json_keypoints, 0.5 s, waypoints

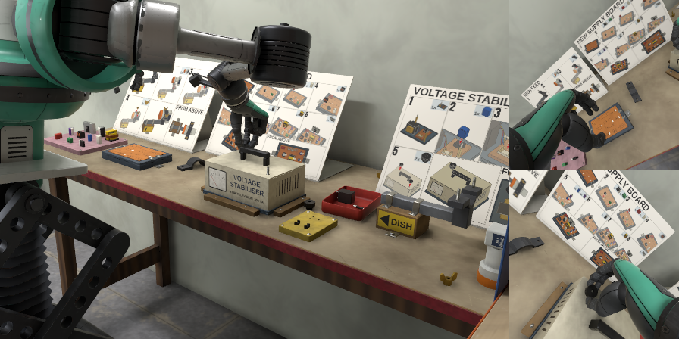R 554 -87 829, 0 1 -100, 99 10 0, 17, tips 13 30 124, 25 62 126, 6 62 125, -10 40 58, -21 40 53. L 448 244 953, -1 0 -100, -100 1 1, 43, tips 15 -18 124, 24 -76 126, 6 -76 125, -10 -40 66, -22 -39 60. Base. Camera -419 -915 1192, 73 60 -32, 64 -77 1
{"right": {"points": [553.5, -87.9, 948.5, 535.3, -89.0, 828.4, 572.5, -85.1, 828.6], "thumb": [13.2, 29.6, 124.4], "index": [24.7, 62.0, 125.9], "middle": [5.9, 62.1, 125.1], "ring": [-9.5, 39.8, 58.3], "little": [-21.2, 39.7, 53.2]}, "left": {"points": [449.1, 243.9, 1072.7, 416.8, 244.2, 952.8, 480.1, 243.8, 952.5], "thumb": [14.9, -17.7, 124.5], "index": [24.0, -76.1, 125.6], "middle": [6.0, -75.9, 125.3], "ring": [-9.9, -39.8, 65.8], "little": [-21.6, -38.7, 59.5]}, "base": [0.0, 0.0, 0.000]}

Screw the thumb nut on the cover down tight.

{"right": {"points": [553.5, -86.1, 949.3, 548.7, -76.2, 829.2, 560.2, -95.8, 829.3], "thumb": [16.5, 45.5, 119.7], "index": [22.3, 52.0, 122.3], "middle": [5.5, 55.7, 122.3], "ring": [-10.5, 41.4, 56.8], "little": [-21.1, 40.4, 52.3]}, "left": {"points": [449.2, 244.1, 1072.6, 417.2, 244.4, 952.8, 480.0, 244.0, 952.4], "thumb": [15.0, -18.7, 124.5], "index": [23.9, -75.9, 125.5], "middle": [6.0, -76.0, 125.3], "ring": [-9.9, -39.5, 65.6], "little": [-21.4, -38.9, 58.9]}}
